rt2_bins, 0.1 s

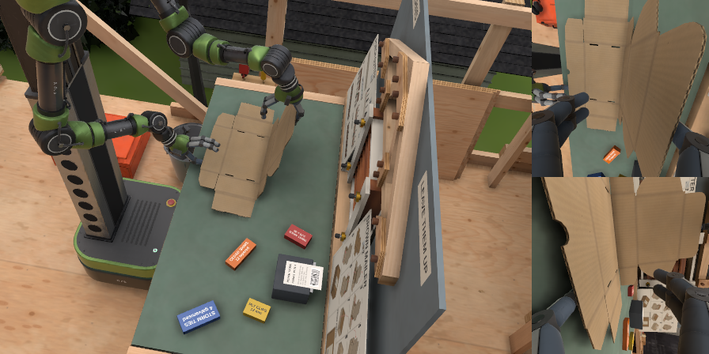R 416 -70 83, 96 0 -26, 26 0 96, 90, tips 0 -54 145, 12 53 147, -12 53 147. L 637 0 259, -17 0 -98, 98 0 -17, 86, tips 0 52 145, 12 -51 146, -12 -51 147. Base. Camera 703 -1162 1472, -5 60 -80, 98 16 6

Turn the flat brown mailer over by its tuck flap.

0 128 128 128 128 128 128 74 128 128 129 128 128 128 128 128 128 125 128 143 129 116 126 81 128 128 128 128 128 128 128 128 128 128 128 128
